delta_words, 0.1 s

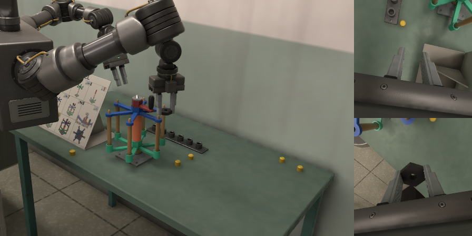R -10 494 1187, 1 100 -1, 91 -1 41, 37. L -211 539 1587, 32 91 -25, -62 0 -78, 29. Base. Camera 766, 2 40 92, 100 -6 0

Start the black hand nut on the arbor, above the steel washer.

R left 33 up 26 away 44 ccw 9 tipleft 1 close 37 L right 0 B500500500
